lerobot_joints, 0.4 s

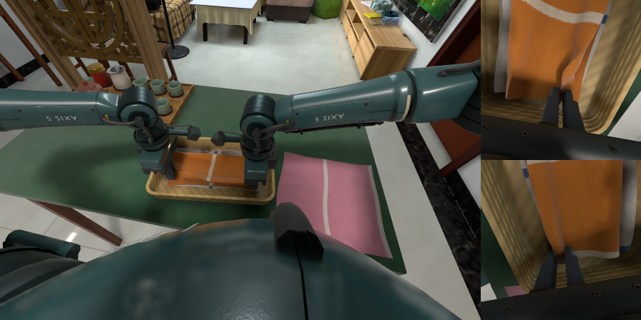R joints 95 6 -109 99 -88 71 -7, 372 38 24, 0 -1 -100, 99 15 0, 14. L joints 86 66 -102 126 -100 78 -21, 352 256 24, -1 -1 -100, -99 -15 1, 7. Torso joints 285. Base. Head 12 52. Camera 103 16 456, 60 13 -79, 21 -98 0
{"right_j1.pos": 94.7, "right_j2.pos": 6.5, "right_j3.pos": -109.1, "right_j4.pos": 99.0, "right_j5.pos": -88.1, "right_j6.pos": 71.3, "right_j7.pos": -7.2, "right_grip.pos": 13, "left_j1.pos": 86.0, "left_j2.pos": 65.9, "left_j3.pos": -102.1, "left_j4.pos": 125.5, "left_j5.pos": -100.0, "left_j6.pos": 78.1, "left_j7.pos": -20.6, "left_grip.pos": 7, "t1.pos": 285.5, "forward.pos": 0.0, "left.pos": 0.0, "turn_left.pos": 0.0, "pan.pos": 12.0, "tilt.pos": 52.0}

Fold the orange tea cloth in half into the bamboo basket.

{"right_j1.pos": 94.9, "right_j2.pos": 6.6, "right_j3.pos": -108.9, "right_j4.pos": 98.9, "right_j5.pos": -87.8, "right_j6.pos": 71.5, "right_j7.pos": -7.6, "right_grip.pos": 11, "left_j1.pos": 86.3, "left_j2.pos": 66.0, "left_j3.pos": -101.9, "left_j4.pos": 125.6, "left_j5.pos": -99.7, "left_j6.pos": 78.4, "left_j7.pos": -20.7, "left_grip.pos": 4, "t1.pos": 285.5, "forward.pos": 0.1, "left.pos": 0.1, "turn_left.pos": 0.0, "pan.pos": 12.0, "tilt.pos": 52.0}
